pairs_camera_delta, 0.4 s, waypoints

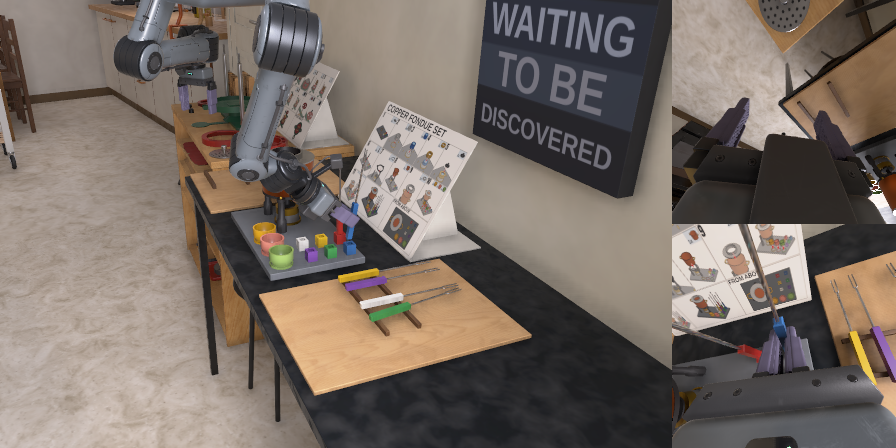R 31 -13 1314, 68 44 59, 37 49 -79, 10. L -424 -359 1854, -1 91 41, 90 19 -40, 94. Base. Camera 633, 1 -91 -41

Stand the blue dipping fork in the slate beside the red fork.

R: position x=-1 y=+3 z=+1 rotation rx=-0.1 ry=-0.2 rz=+0.2 grip=-4 | L: position x=+0 y=+0 z=+0 rotation rx=-0.1 ry=+0.0 rz=+0.0 | base forward=+0 left=+0 turn_left=+0.0
